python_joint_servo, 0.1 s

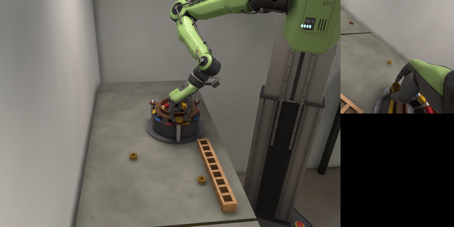R joints -50 65 135 -78 110, 256 -394 115, 3 0 -100, 56 -83 2, 17, tips 14 25 125, 17 70 125, 7 45 70, -10 42 62. Torso joints 852. Base. Camera 1228 -97 725, -82 -28 -50, -34 94 2
arm.servo_j([-0.870, 1.132, 2.351, -1.367, 1.925])
arm.gripper.move(0.017)
arm.move_thumb(0.014, 0.025, 0.125)
arm.move_index(0.017, 0.070, 0.125)
arm.move_middle(0.007, 0.045, 0.070)
arm.move_ring(-0.010, 0.042, 0.062)
torso.move(0.852)
base.move(0.000, 0.000, 0.000)

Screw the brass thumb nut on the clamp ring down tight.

arm.servo_j([-0.870, 1.130, 2.351, -1.368, 1.923])
arm.gripper.move(0.008)
arm.move_thumb(-0.002, 0.032, 0.124)
arm.move_index(0.032, 0.063, 0.125)
arm.move_middle(0.007, 0.045, 0.069)
